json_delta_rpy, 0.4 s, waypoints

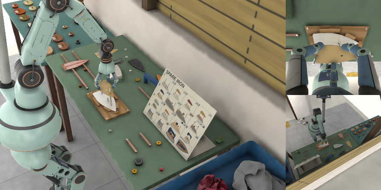R 356 -66 119, -2 -1 -100, -58 -82 2, 68, tips 0 -38 146, 26 18 146, -49 28 148. Base. Camera -374 -1370 1246, 46 62 -63, 80 -60 0

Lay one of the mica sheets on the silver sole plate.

{"arm": {"position": {"x": 0.2, "y": -0.1, "z": -57.6}, "rotation": {"roll": 0.2, "pitch": -0.2, "yaw": 0.2}, "grip": 0.37, "thumb": {"thumb_x": 0.0, "thumb_y": 5.1, "thumb_z": -1.2}, "index": {"index_x": -10.0, "index_y": 5.5, "index_z": -2.6}, "middle": {"middle_x": 24.9, "middle_y": -14.7, "middle_z": -3.5}}}
